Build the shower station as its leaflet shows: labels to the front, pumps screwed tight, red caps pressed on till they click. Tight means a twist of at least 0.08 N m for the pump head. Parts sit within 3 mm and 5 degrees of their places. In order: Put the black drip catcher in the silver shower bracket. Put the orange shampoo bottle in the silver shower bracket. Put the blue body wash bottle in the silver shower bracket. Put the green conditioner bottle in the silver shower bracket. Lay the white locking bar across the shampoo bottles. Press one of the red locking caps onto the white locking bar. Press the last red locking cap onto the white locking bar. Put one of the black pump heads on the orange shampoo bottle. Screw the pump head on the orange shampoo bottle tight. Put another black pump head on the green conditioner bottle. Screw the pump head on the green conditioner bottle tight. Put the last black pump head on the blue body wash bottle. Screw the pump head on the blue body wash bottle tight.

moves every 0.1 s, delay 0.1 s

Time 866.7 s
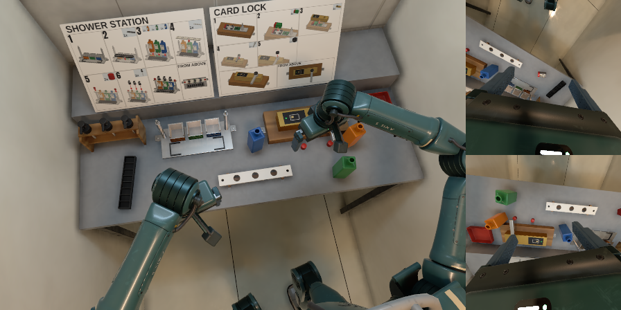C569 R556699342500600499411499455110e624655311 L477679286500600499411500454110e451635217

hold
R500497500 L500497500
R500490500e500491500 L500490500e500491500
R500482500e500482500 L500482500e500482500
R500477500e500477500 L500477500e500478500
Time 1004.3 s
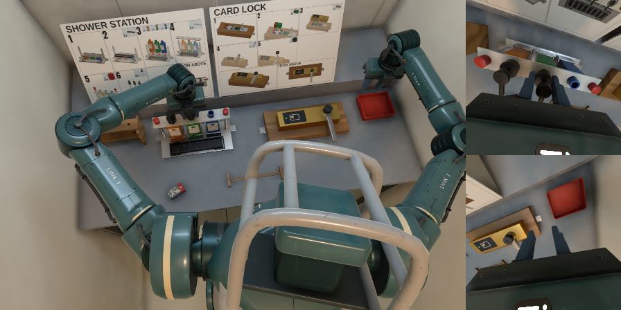C569 R615726399500600500600500500034e632671326 L464736377500600500598500518031e418655324

hold
L500501500
hold
L499502500
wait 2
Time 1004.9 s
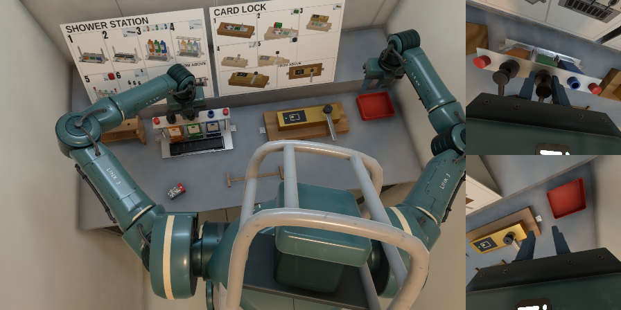C569 R615726399500600500600500500034e632672326 L464736377500600500598500518031e418655324

hold
L500502500
L500504500500504500500
L500503500500522500500
L499501500500540500500e500500500
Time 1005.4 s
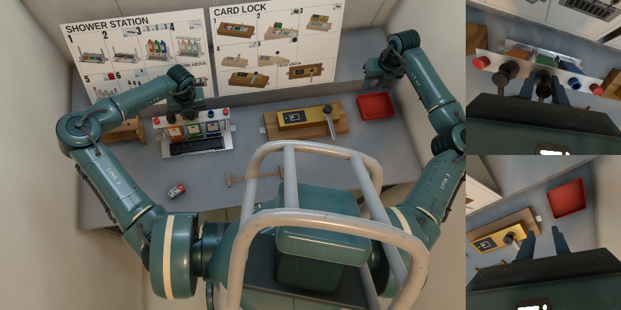C569 R615726399500600500600500500034e632672326 L464737377500600500599500516031e418656325

L499501500500549500500
L499501500500552501500
L499500500500552501500
L499500500500552501500
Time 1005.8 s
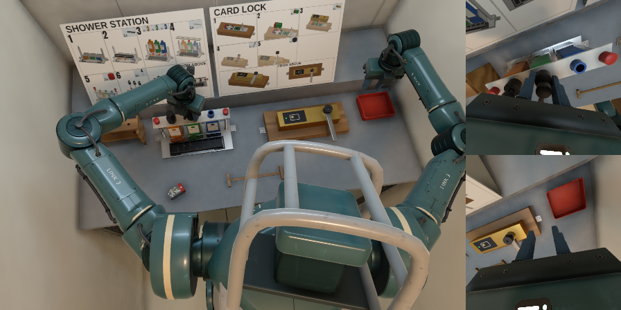C569 R615726399500600500600500500034e632671326 L464737377500600500587500451031e418656324

L499500500500552501500e500500500
L500500500500551500500
L500500500500551500500
L500500500501552500500
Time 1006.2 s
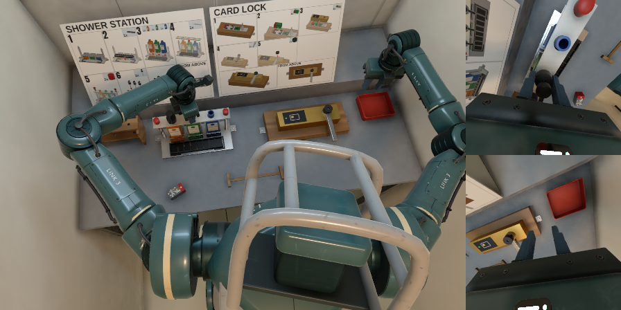C569 R615726399500600500600500500034e632671326 L464737377500600499527499404031e418658324

L500500500501552500500e500500500
L500500500500551501500
L500500500500551501500
L499500500500552500500
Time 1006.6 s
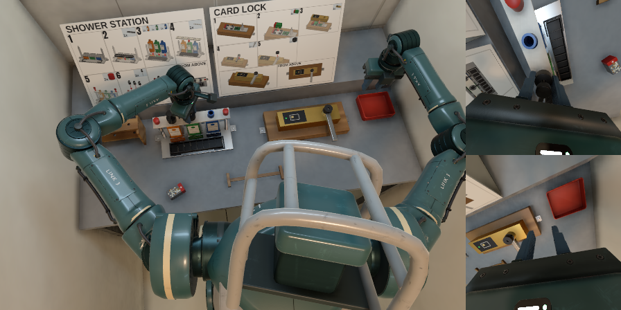C569 R615726399500600500600500500034e632672326 L464738377500600500453500412031e417658324

L499500500500552500500
L500499500500551501500e500500500
L500499499500551501500
L500499500500552501500
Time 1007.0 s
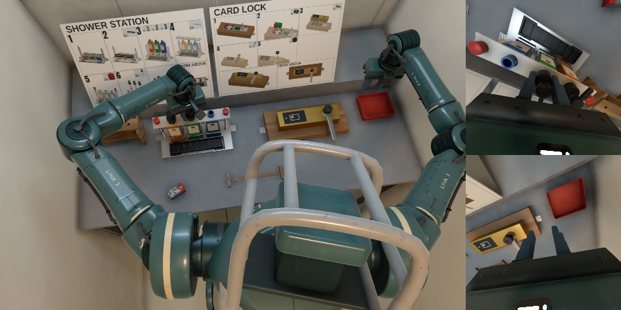C569 R615726399500600500600500500034e632671326 L464738378500600500405500470031e417660324

L499500500500552501500e500500500
L499499500500548500500
L499499500500530501500
L499499500500511501513
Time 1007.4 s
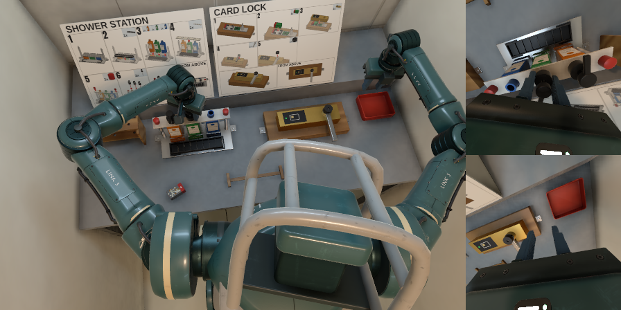C569 R615726399500600500600500500034e632671326 L464738377500600500410500544031e417660324

hold
hold
L500500500500500500500
hold
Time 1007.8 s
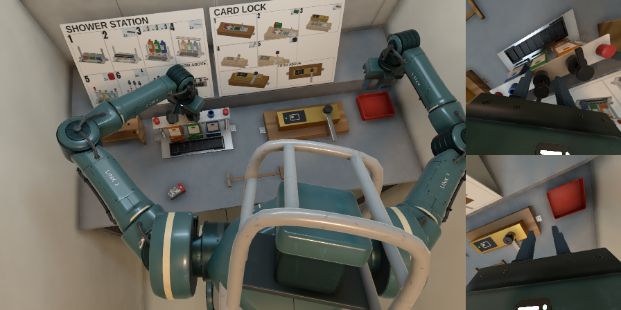C569 R615726399500600500600500500034e632671326 L464737377500600499415500552044e417660324

hold
L501486499
L501472499
L500467500500496500500
L499471500500489500500e500484497
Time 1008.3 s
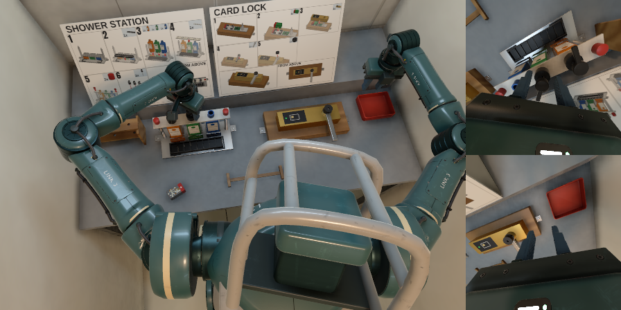C569 R615726399500600500600500500034e632671326 L464731377500600500415500552044e416658323

L500483500500474500500
L500494500499459500500
L500500500499452500500
L500500500500450500500
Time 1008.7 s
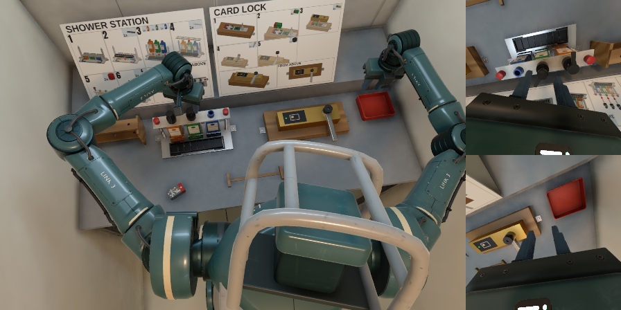C569 R615726399500600500600500500034e632671326 L464723377500600500402500518044e416654322

L500500500500450500500
L500500500500450500500e501496500
L500501500500450500500
L500500500500450500500
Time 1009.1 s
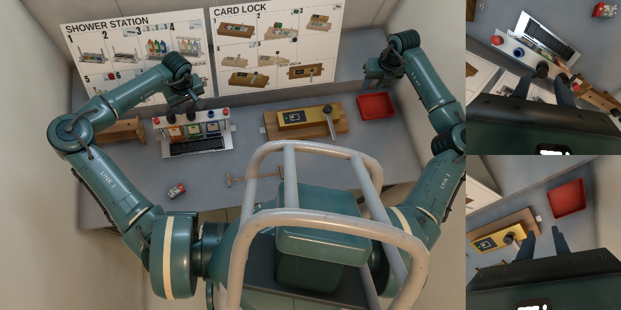C569 R615726399500600500600500500034e632671326 L464723377499600500416499446044e416653322

L500500500500450500500e502496501
L500500500500450500500
L500500500500450499500
L500500500500450499500e501494499
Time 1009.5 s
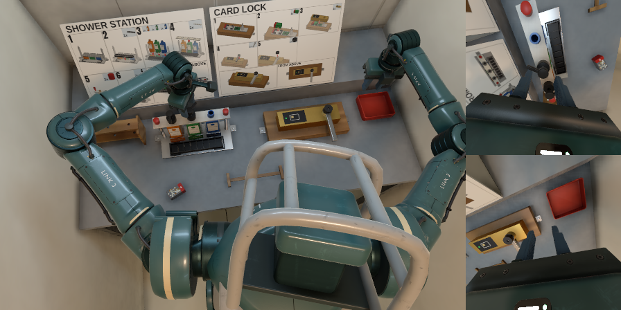C569 R615726399500600500600500500034e632671326 L464724377499600500475499403044e417651322

L500500500500450500500
L501500500500450500500
L500500500499450500500
L500501500500453500500
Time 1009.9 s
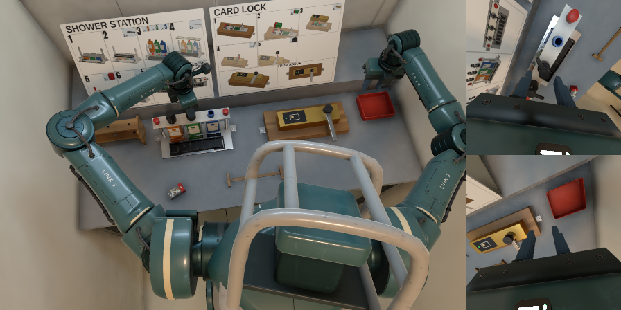C569 R615726399500600500600500500034e632672326 L464724377499600500548500412044e417649322

L500507500500467500500
L500514500500483500500
L500522500500493500500
L500526500e503508505
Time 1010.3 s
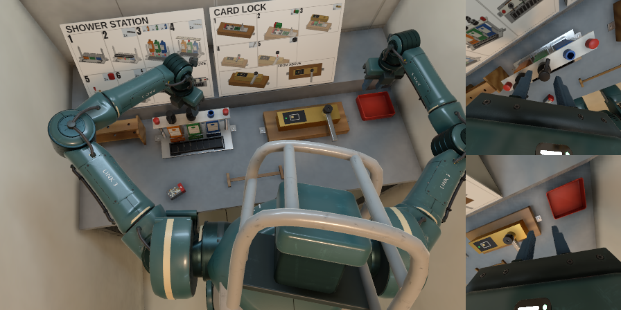C569 R615726399500600500600500500034e632671326 L464726377499600500584500446044e418650323

L500524500e503506504
L500518500
L500509500
hold
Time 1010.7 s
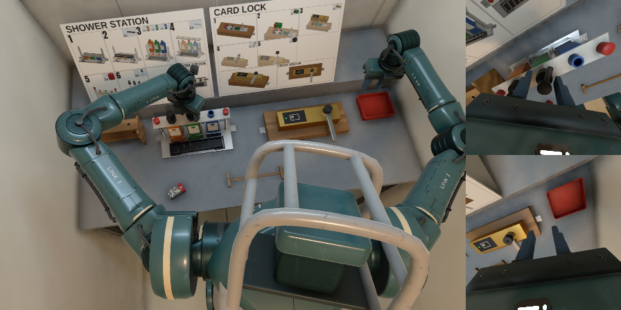C569 R615726399500600500600500500034e632672326 L464736377499600500585500448044e419653325

L500500500
L500500500500500500471
hold
hold
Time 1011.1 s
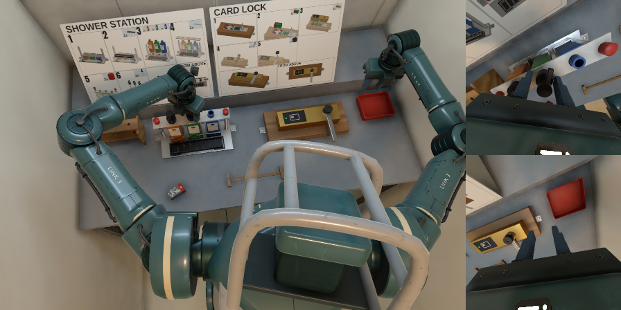C569 R615726399500600500600500500034e632671326 L464737377499600500585500448038e419654325

hold
hold
hold
L500501500500508500500
L500502500500518500500
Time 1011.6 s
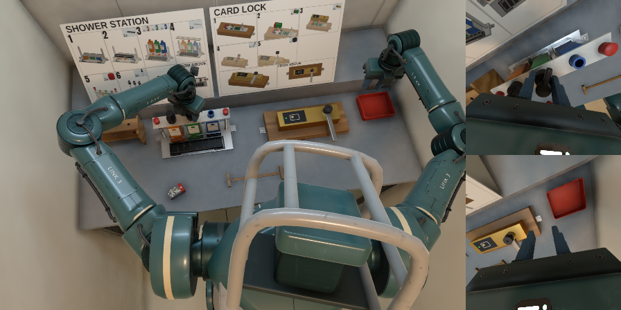C569 R615726399500600500600500500034e632671326 L464737377499600500585500448031e419654325

L500502500500531500500
L499502500500543500500
L499502500500549499500
L499502500500550500500e498503499
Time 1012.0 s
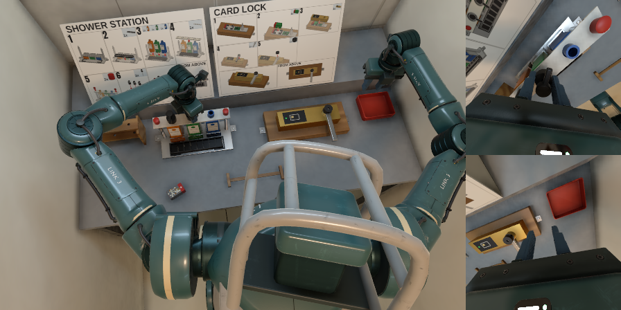C569 R615726399500600500600500500034e632671326 L464737377499600500555500416031e419655325

L500502500500551500500
L500501500500551500500
L500501500500550500500e500501500
L500501499500550500500
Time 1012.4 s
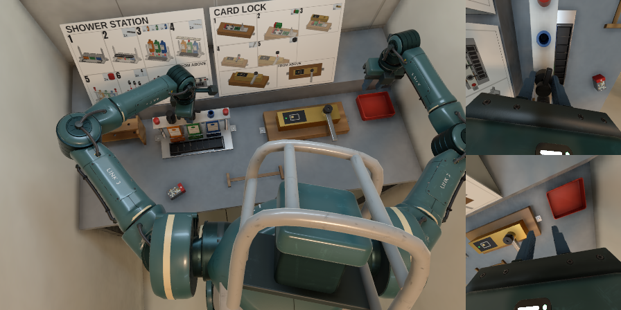C569 R615726399500600500600500500034e632671326 L464737378500600500483500402031e418657324

L500501499500550501500
L499501499500550501500
L499501500500550501500
L499501500500550501500e501500501
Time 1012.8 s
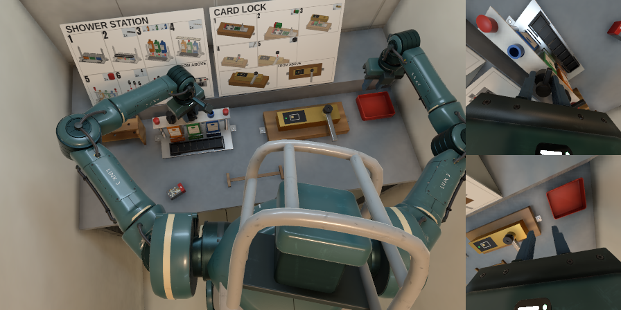C569 R615726399500600500600500500034e632671326 L464737377500600500420500440031e417658324

L499501500500550501500
L499501500500550501500
L499501500500550501500
L498501500500546501500
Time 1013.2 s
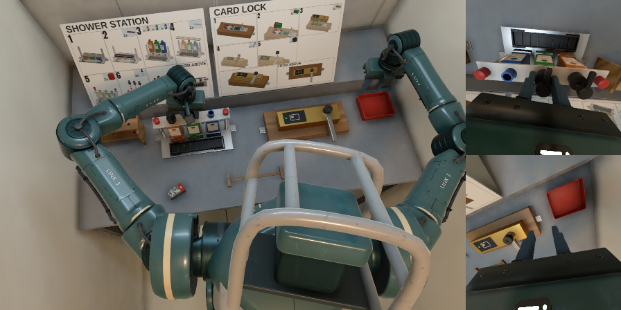C569 R615726399500600500600500500034e632671326 L464737377500600500401500510031e417658324

L498500500500529501500
L498500500500511501513
hold
hold
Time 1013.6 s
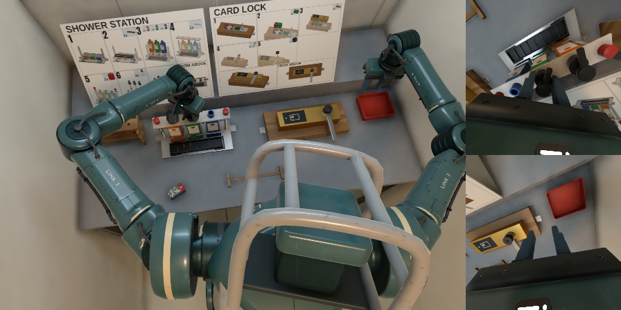C569 R615726399500600500600500500034e632671326 L464737377500600499415501553033e417659324

L501500500
hold
hold
hold
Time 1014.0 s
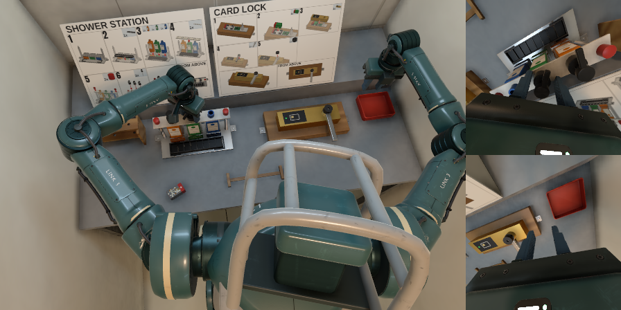C569 R615726399500600500600500500034e632671326 L464738377500600499415500553044e417659324

L500486500e500492499
L500472500500499500500e498486496
L500467500500496500500e498486496
L500472500500490500500e499486496
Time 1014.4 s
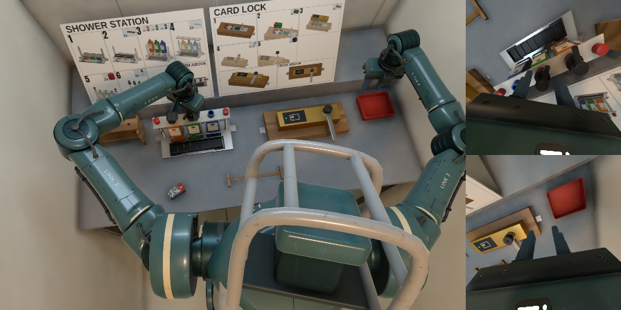C569 R615726399500600500600500500034e632671326 L464732377500600500415500552044e417656323

L500483500500472500500
L500495500500455500500
L500500500499448500500
L500500500499446500500
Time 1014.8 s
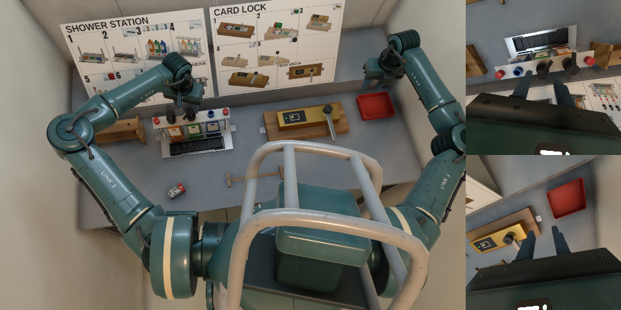C569 R615726399500600500600500500034e632672326 L464724377499600500401500515044e416652322

L500500500500446500500e502495501
L500500500500446500500
L501500500500446499500
L500501500500446500500e501497500
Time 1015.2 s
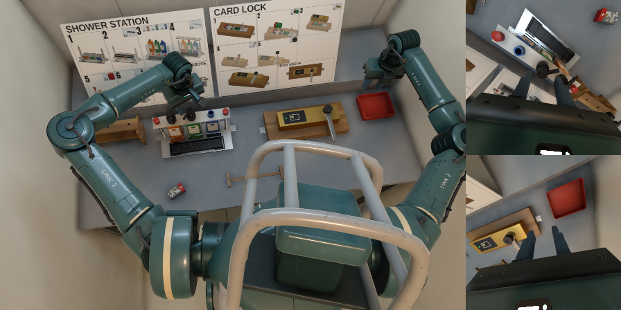C569 R615726399500600500600500500034e632671326 L464724377499600499421499439044e417651323

L499500500500445500500
L500499500500445500500e502494500
L500500500500446500500
L500500500500446500500
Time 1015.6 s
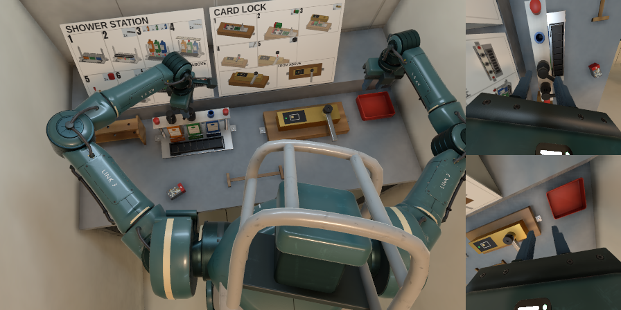C569 R615726399500600500600500500034e632671326 L464724377499600499490499400044e417649322

L500500500500446500500e502494500
L500500500500446500500
L501500500500446500500
L500500500500446499500
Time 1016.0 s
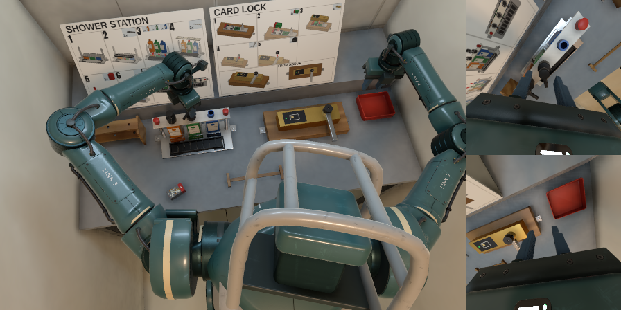C569 R615726399500600500600500500034e632671326 L464724377499600500565500424044e418647323

L500500500500446500500e503493500
L500500500500446500500
L500500500500446500500
L500500500500446500500e499503500
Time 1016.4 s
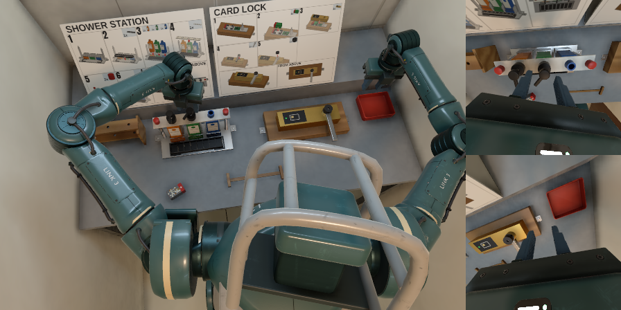C569 R615726399500600500600500500034e632671326 L464724377499600500600501495044e419645323

L500500500500446500500
L500500500500446500500
L500500500500446500500
L500500500499446499500e499502500
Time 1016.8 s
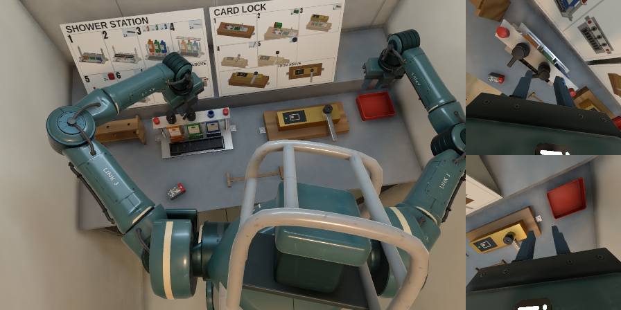C569 R615726399500600500600500500034e632672326 L464724377499600500572501569044e419645323

L500500500500446499500
L500500500500445500500
L500500500499446500500
L500501500499449500500
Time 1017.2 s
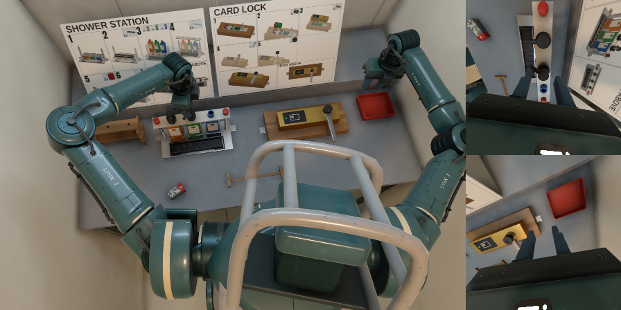C569 R615726399500600500600500500034e632671326 L464724377500600500499500600044e419645322

L500507500500464500500
L500514500500482500500
L500522500500494500500
L500527500500498500500
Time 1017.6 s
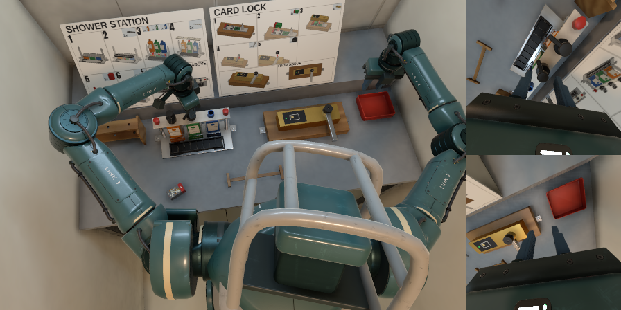C569 R615726399500600500600500500034e632671326 L464727377500600500448500585044e420645323

L500524500
L500517500
L500509500
hold
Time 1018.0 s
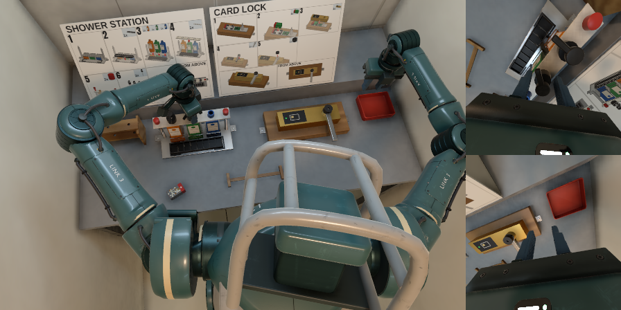C569 R615726399500600500600500500034e632671326 L464737377500600499446500584044e421649326

hold
L500500500500500500483
hold
hold
